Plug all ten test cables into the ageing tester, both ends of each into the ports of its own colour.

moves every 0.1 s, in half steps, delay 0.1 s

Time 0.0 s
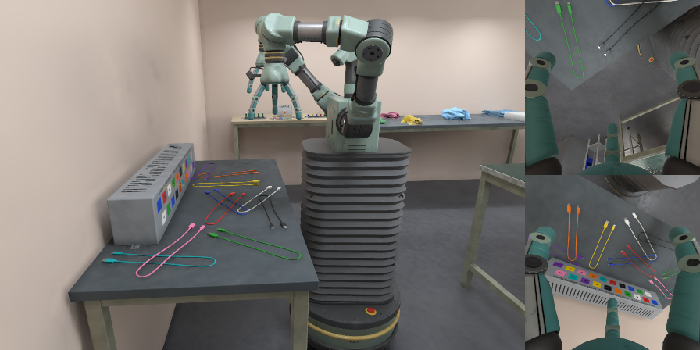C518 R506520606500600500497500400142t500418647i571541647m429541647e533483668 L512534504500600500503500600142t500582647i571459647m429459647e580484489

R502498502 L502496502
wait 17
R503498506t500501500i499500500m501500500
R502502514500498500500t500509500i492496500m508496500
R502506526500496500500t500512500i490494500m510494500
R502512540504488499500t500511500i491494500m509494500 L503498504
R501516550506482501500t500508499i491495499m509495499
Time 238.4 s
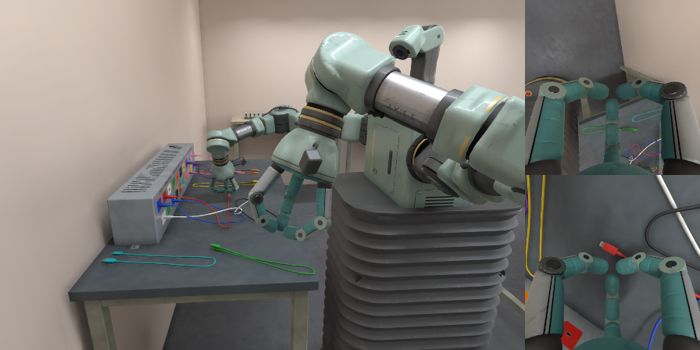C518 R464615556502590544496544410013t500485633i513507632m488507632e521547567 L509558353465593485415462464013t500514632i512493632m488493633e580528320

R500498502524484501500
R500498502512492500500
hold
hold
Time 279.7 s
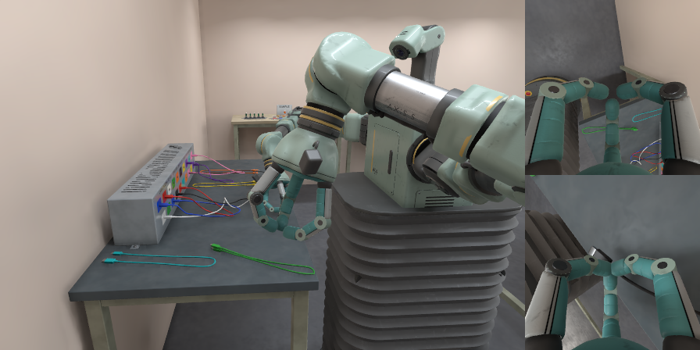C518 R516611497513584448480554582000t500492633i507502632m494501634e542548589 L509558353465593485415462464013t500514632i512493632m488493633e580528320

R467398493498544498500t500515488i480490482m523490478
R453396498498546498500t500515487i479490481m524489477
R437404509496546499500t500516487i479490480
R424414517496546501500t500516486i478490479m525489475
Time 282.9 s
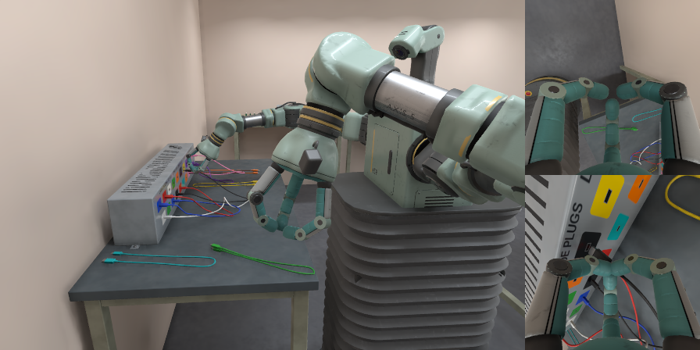C518 R430598568438578499578562498000t500492633i507501632m494500634e536545583 L509558353465593485415462464013t500514632i512493632m488493633e580528320

hold
hold
R500500498
R496500499
R492500497
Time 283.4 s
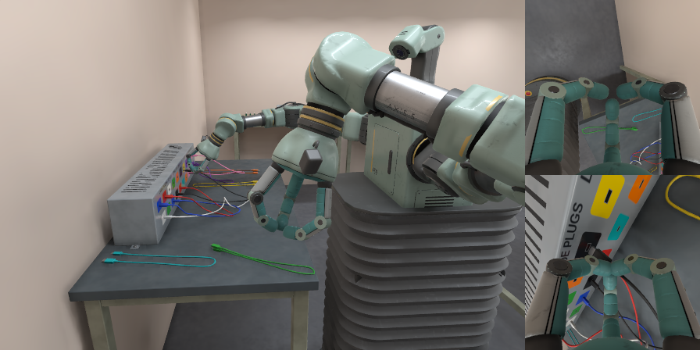C518 R430598568438578499578562498000t500492633i507501632m494500634e535545583 L509558353465593485415462464013t500514632i512493632m488493633e580528320

R492500497
R494502497
R495504495
R497504494
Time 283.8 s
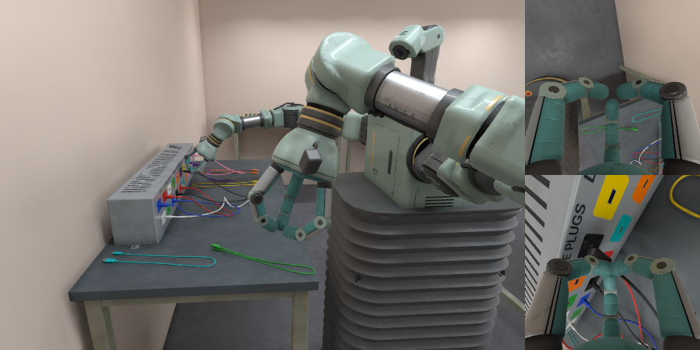C518 R428599567438578499578562498000t500492633i507501632m494500634e534546582 L509558353465593485415462464013t500514632i512493632m488493633e580528320

R497504494
R495502497
R496498499
R494496499
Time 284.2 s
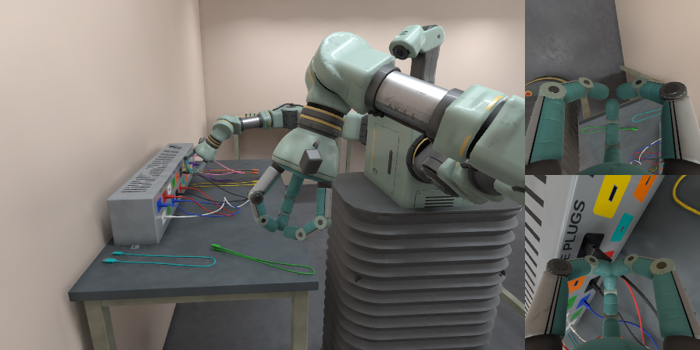C518 R427600567438578499578562498000t500492633i507501632m494500634e533546581 L509558353465593485415462464013t500514632i512493632m488493633e580528320

R492492499
R490492499
R488490500
R484492500t500518484
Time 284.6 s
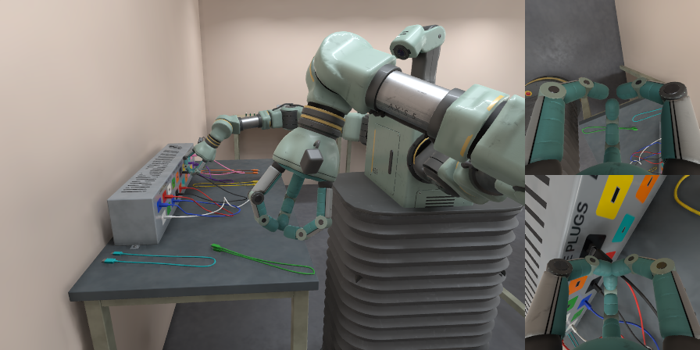C518 R427599567438579499579562498000t500493633i507502632m494501634e532546580 L509558353465593485415462464013t500514632i512493632m488493633e580528320

R480492501i475488475
R476494499
R472494500
R469494496t500518483
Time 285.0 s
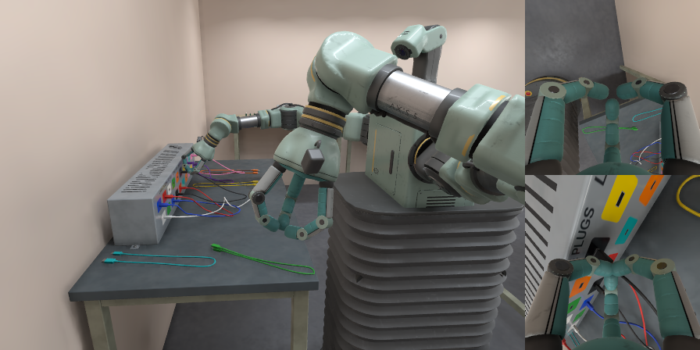C518 R425598567438579499579562498000t500493633i507503632m494502634e531546579 L510558353465593486415462464013t500514632i512493632m488493633e580528320

R469494496
R469496496t500517484i475486475
R473500498
R482502499
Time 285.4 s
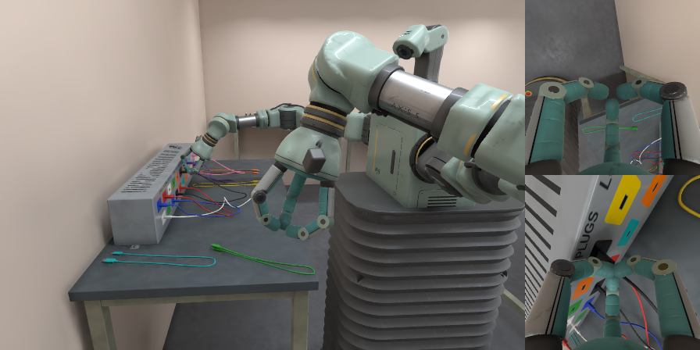C518 R424598567439579499579561498000t500496632i506505632m493504633e529546576 L510557353465593486415462464013t500514632i512493632m488493633e580528320

R490502499
R496502499
R502502498
hold
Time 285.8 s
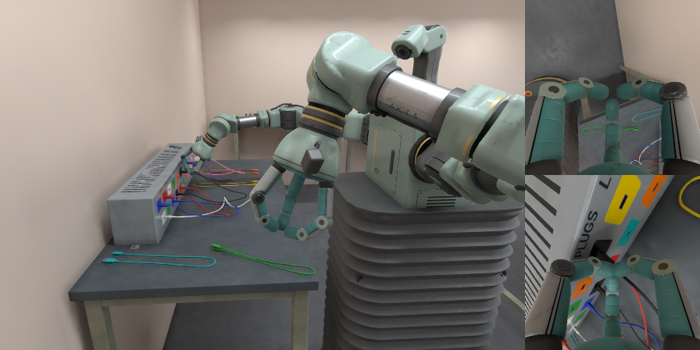C518 R424598567438579499579562498000t500495632i506504632m493503633e530546578 L509558353465593485415462464013t500514632i512493632m488493633e580528320

R499500496
hold
hold
hold
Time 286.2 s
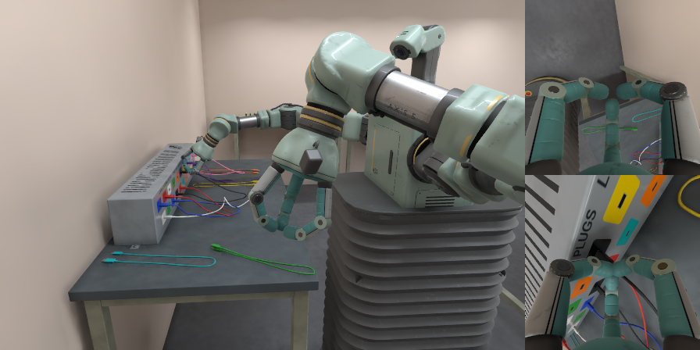C518 R425599567438578499578562498000t500494633i507503632m494502634e531546579 L509558353465593485415462464013t500514632i512493632m488493633e580528320

R502500498
R506502497t500511489i482490483m521489480
R508502499t500499496i496498494m505499492
R512502498t500490500i507505500m493506498
R516500500t500490500i509507501m491508499
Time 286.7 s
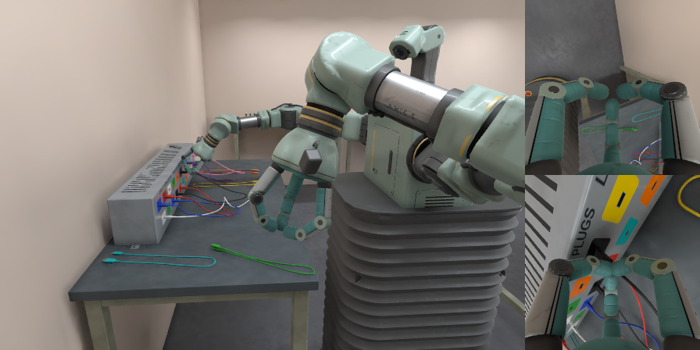C518 R425599567438578499578562498000t500493633i507502632m493501633e531546579 L509558353465593485415462464013t500514632i512493632m488493633e580528320

R520496499i509508502m490508501
R518486501i507506501m495504501
R518478500i502501501m499501501
R524466499i499499500
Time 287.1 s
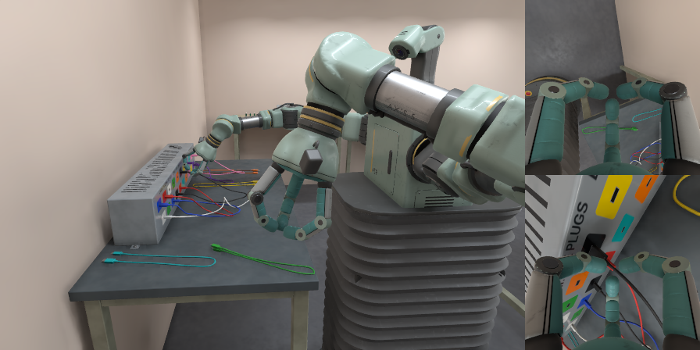C518 R428598567438578499578562498020t500483633i516510632m484509632e534546582 L509558353465593485415462464013t500514632i512493632m488493633e580528320

R535458489
R547456463500502500500
R555460430500504500500t500503500i497498500m502498500
R555474400500508498500t500505497i494496496m507496496e499470496
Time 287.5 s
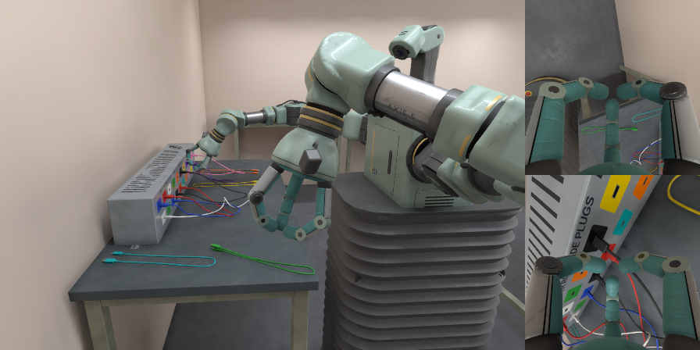C518 R434592564438578499578562498018t500483633i515509633m485509633e538542585 L509558353465593485415462464013t500514632i512493632m488493633e580528320

R550486382500512498500t500503500i498499500m502499500
R547494374499514496500t500505497i493496495m508496495
R545498373499514496500t500499502i501501502m498501502
R545500373499514496500t500499501i502501502m498501501
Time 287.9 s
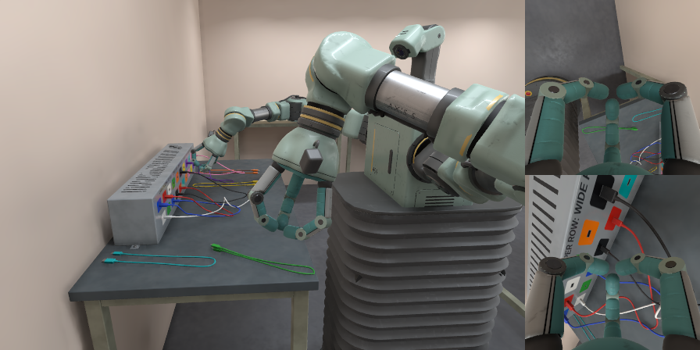C518 R441590546438579503578562493009t500487631i511506631m490506631e536538583 L509558353465593485415462464013t500514632i512493632m488493633e580528320

R545500373499514496500
R545498371502514498500m498501501
R545498373502514498500e438472418
R545500373500514498500e439470410
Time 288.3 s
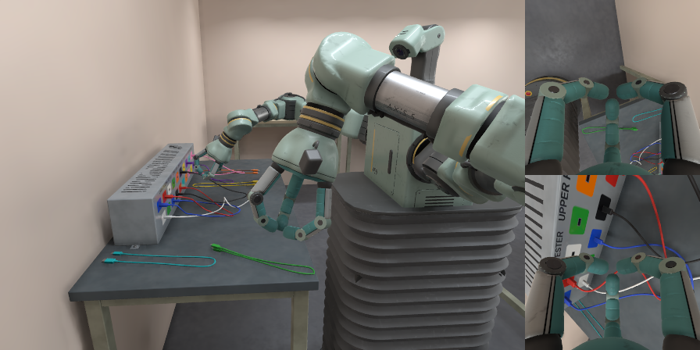C518 R448590525441580508579560487012t500486632i512507633m488507632e528535574 L509558353465593485415462464013t500514632i512493632m488493633e580528320

R545500373499514496500
R545500373499514496500
R545500373499514496500
R545500375499516496500
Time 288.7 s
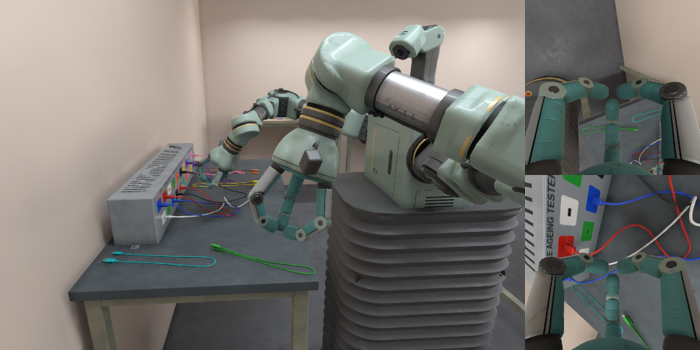C518 R456591503443581513579559480012t500486632i513507633m488507632e518530558 L509558353465593485415462464013t500514632i512493632m488493633e580528320

R545500375499516496500
R545500375499514496500
R545502375499514496500
R545508375500514498500
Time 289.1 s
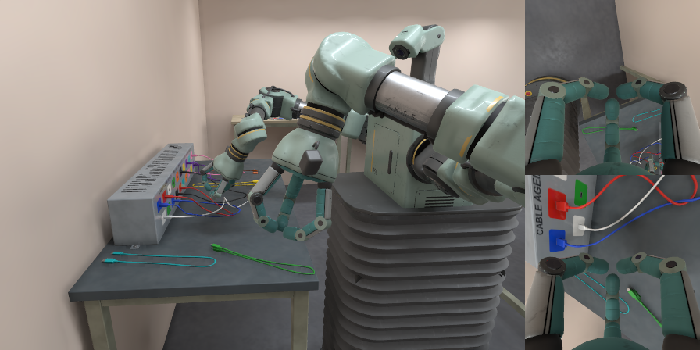C518 R464591478446582519578557472012t500486632i513507633m488507632e509527532 L509558353465593486415462464013t500514632i512493632m488493633e580528320

R544520379498514498500
R538548396498514498500
R531574417497514496500
R521590447499514496500
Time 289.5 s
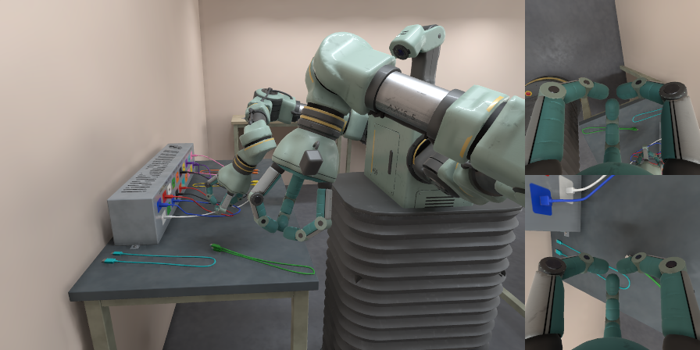C518 R470595460449583522576556466012t500486632i513507633m488507632e507529515 L509558353465593486415462464013t500514632i512493632m488493633e580528320

R512590472500514498500e495562446
R505578491500510498500e497546466
R504564499498508498500e499532478
R502538502e500520486
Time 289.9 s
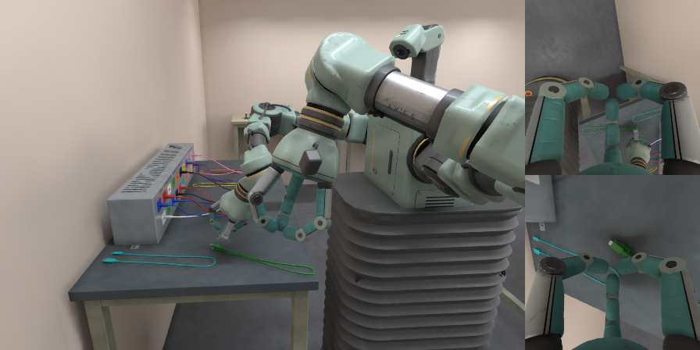C518 R473610452453584526574554460012t500486632i513507633m488507632e505539504 L509558353465593486415462464013t500514632i512493632m488493633e580528320

Re499514496
hold
hold
hold
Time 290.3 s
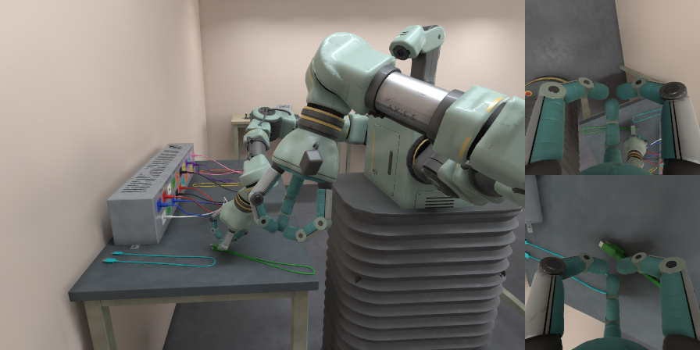C518 R473615452454585526573553458012t500486632i513507633m488507632e505541503 L509558353465593486415462464013t500514632i512493632m488493633e580528320

hold
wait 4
R495496511500494498500
R490498517497488496500
R485500522497484494500
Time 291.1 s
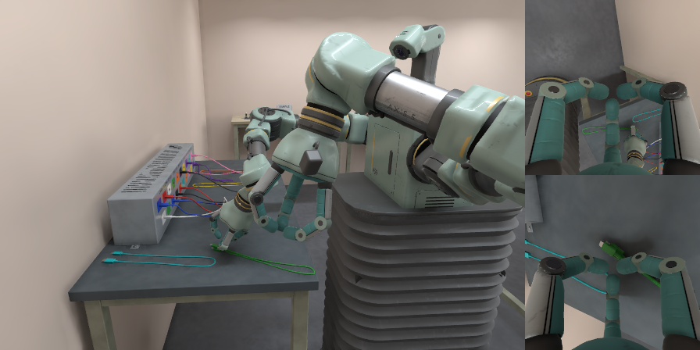C518 R473615453454585526574553459012t500486632i513507633m488507632e505541503 L509558353465593486415462464013t500514632i512493632m488493633e580528320

R485502522495484493500
R490508516497488494500
R497516508
R502522502
